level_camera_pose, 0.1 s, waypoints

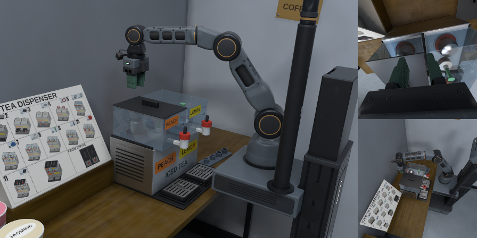R -145 369 1441, 0 100 0, 53 0 85, 38. Base. Camera 733, 2 33 94, 100 -6 0
R464592610500600500553500585038 B500500500

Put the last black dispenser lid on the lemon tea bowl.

R465601630499600501554499584038
